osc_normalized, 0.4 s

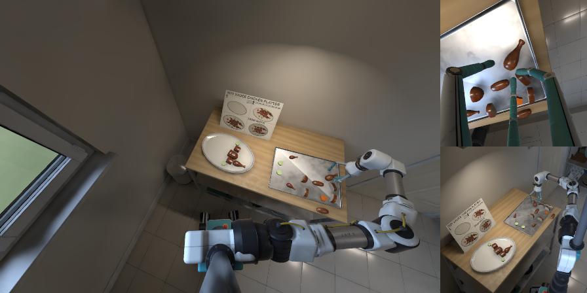R 334 -768 74, 0 1 -100, -95 -30 0, 42, tips 0 -56 200, 11 6 200, -11 6 199. Base. Camera 59 -16 1037, 49 -1 -87, -4 -100 -1

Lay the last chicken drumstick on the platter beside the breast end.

[-0.007, -0.034, -0.054, 0.000, 0.000, 0.000, 0.52, 0.000, 0.000, 0.000, 0.000, 0.000, 0.000, 0.000, 0.000, 0.000, 0.000, 0.000, 0.000]
